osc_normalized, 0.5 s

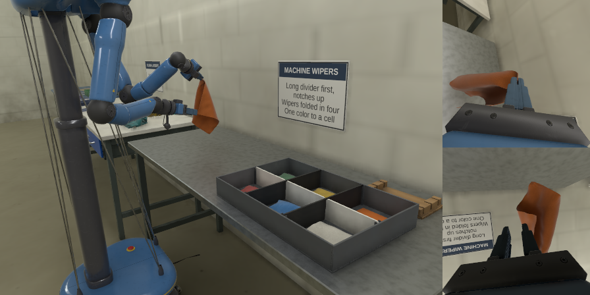R 431 -73 226, 93 20 -30, -23 97 -9, 26. L 536 27 387, 75 51 -42, 63 -35 70, 2. Base. Camera -255 -1512 512, 48 83 -29, 86 -52 -5

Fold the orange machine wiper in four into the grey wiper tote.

[0.051, 0.215, 0.013, -0.001, -0.095, -0.207, 0.45, -0.004, -0.031, 0.014, -0.009, -0.009, 0.282, 1.00, 0.000, 0.000, 0.000]
